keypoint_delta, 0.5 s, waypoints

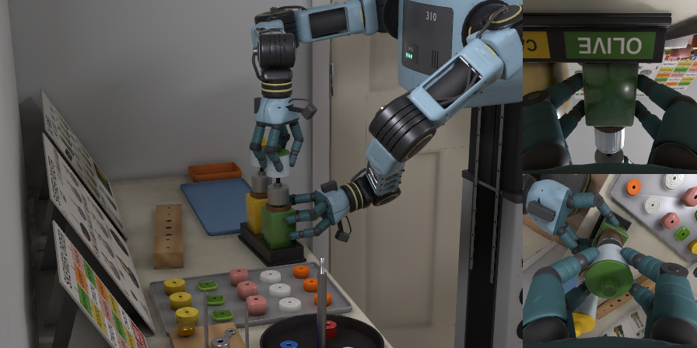R 23 494 1658, 0 100 0, -63 0 -78, 21, tips 19 -18 129, 19 18 129, -19 19 130, -19 -20 130. L 40 626 1664, -91 22 -34, 35 0 -94, 49, tips 18 33 130, 19 -32 131, -19 -32 131, -19 33 131. Base. Camera 1521, -1 30 95, 100 2 0

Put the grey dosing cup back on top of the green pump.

R500504500490499489509499512t499521491i502465479m503465479r503536477 L500500500495500514506500486t500475494i501540483m502540483r502460483
